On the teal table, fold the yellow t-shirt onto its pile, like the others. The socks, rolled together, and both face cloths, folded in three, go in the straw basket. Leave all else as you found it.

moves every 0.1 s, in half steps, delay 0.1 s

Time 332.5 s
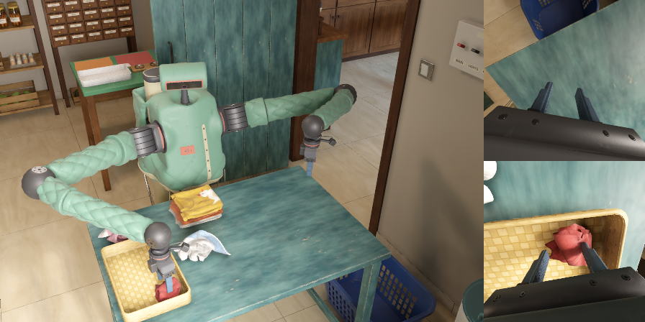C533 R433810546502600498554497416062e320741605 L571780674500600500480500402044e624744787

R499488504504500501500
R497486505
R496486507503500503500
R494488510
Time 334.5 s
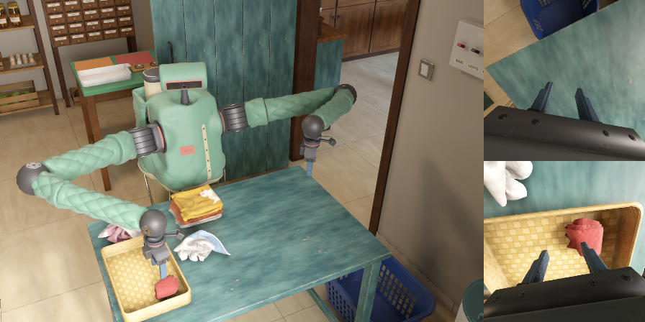C533 R428801555498600503554503416062e315739609 L571780674500600500480500402044e624744787

R499466504498500499500
R499466502e504486501
R499466502497500497500
R499472502
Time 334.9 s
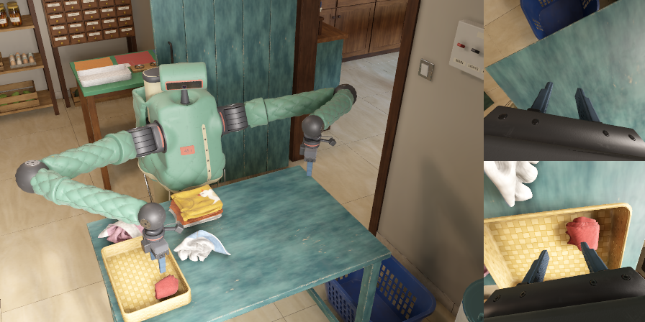C533 R428795555499600501554502416062e314737610 L571780674500600500480500402044e624744787

R499482502498500499500
R499490502
hold
hold
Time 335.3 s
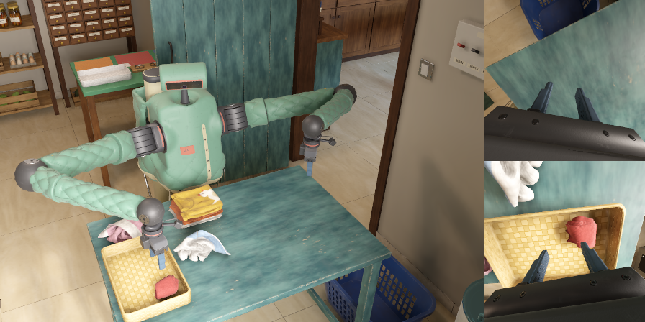C533 R428792556500600500554500416062e313736611 L571780674500600500480500402044e624744787

R500496500
hold
R502494501500498502500
R507490502502496501500
R511486503502492501500
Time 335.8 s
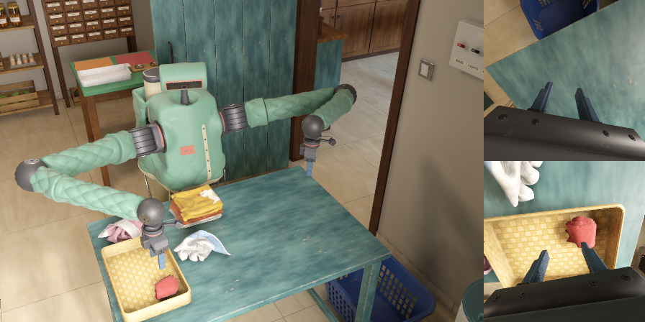C533 R428792555500600501555501416062e313736610 L571780674500600500480500402044e624744787

R514484505504490501497
R520480505505486503500
R524476504505484503500
R528474504507482502500
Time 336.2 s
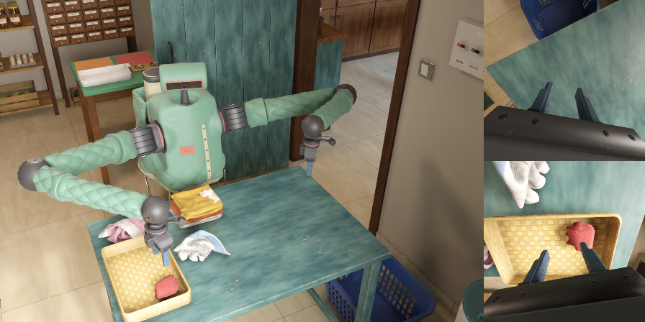C533 R432788556498600504562504422059e319734608 L571780674500600500480500402044e624744787

R530474505509480502500
R535476508509476502500
R537478509511474503497e558484476
R537484509511474503500e556482478
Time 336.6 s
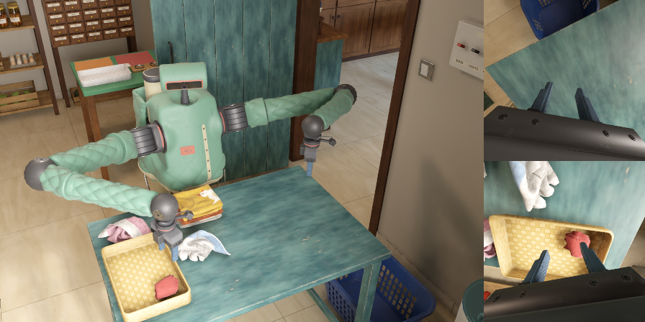C533 R438784557495599509573510432056e324732606 L571780674500600500480500402044e624744787

R540486511511472502500
R540492513513472501500
R540496513513472501497
R545498514515472501500
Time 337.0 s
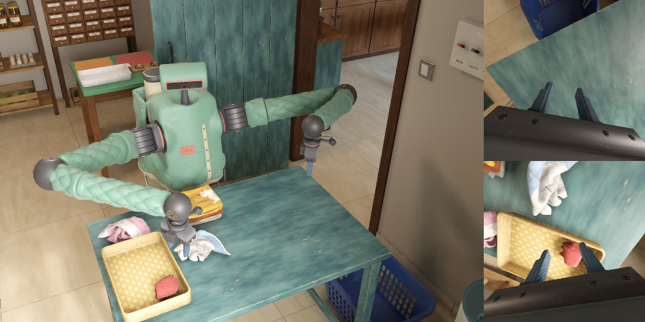C533 R448782559490598518586517451053e337729601 L572780674500600500480500402044e624744787

R547500515514470499500
R550502519514468499500
R550502519516468498496e568506477
R550504521518468498500e571506478
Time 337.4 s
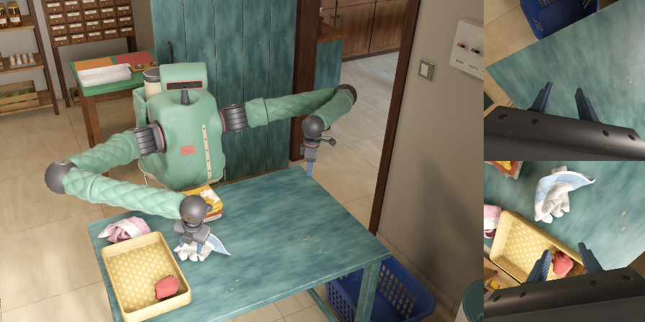C533 R458783562486596525594521474049e348729597 L572780674500600500480500402044e624744787

R550504519517468496500e571510478
R550504519516470496500
R548506521517470496500
R549506523517470494500
